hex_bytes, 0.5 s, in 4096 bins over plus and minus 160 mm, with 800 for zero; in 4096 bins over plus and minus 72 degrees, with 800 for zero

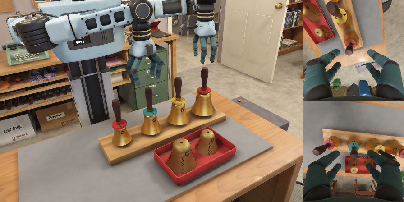R -43 325 750, 0 100 0, 83 0 56, 63, tips 18 -39 131, 19 39 131, -19 40 131, -19 -40 131. L 183 306 871, 0 100 -1, -15 1 99, 63, tips 19 40 131, 19 -40 131, -19 -40 131, -19 39 131. Base. Camera 599, -3 49 87, 100 6 0

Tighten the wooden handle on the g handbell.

AE57DD7668007F35DD6F8800800800800800800800800800800800800856CA17DB7FF7F96276DC800800800800800800800800800800800800800800800
